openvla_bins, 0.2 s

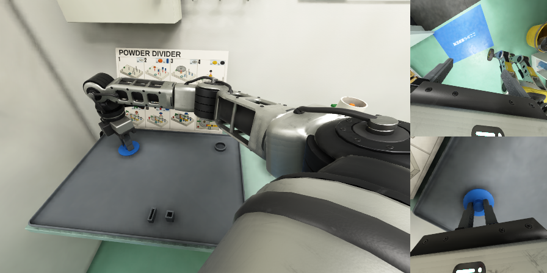R -267 29 555, 0 74 67, 77 43 -48, 22. L -428 357 -65, 0 74 67, 68 -49 55, 110. Base. Head -47 42. Camera 420, 0 -74 -67

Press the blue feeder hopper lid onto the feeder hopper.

128 125 126 128 128 128 1 128 128 128 128 128 128 255 128 128 128 128 128
